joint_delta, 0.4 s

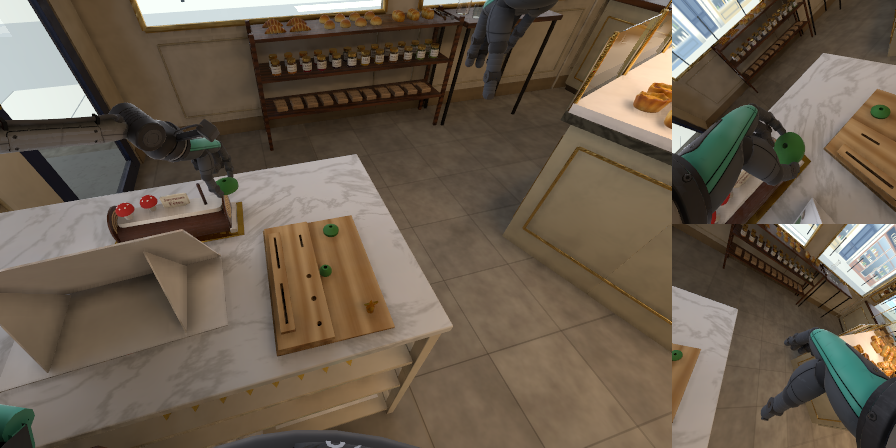R joints 94 38 -72 86 -116 85 -135, 588 -154 440, 0 0 -100, 100 0 0, 96, tips 15 -12 123, 21 106 124, 4 106 125, -13 107 122, -28 104 102. L joints 98 60 -119 86 83 -31 36, 574 319 191, -1 -16 -99, -100 0 1, 31, tips 15 -15 124, 15 -78 125, 6 -44 68, -10 -41 61, -21 -40 55. Torso joints 429. Base. Camera 80 10 628, 67 8 -74, 12 -99 0

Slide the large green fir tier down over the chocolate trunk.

R502499501498501502499500 L395463608258774472117485t500496500i500504499m500500501r500500500l500500500 T498 B500500500
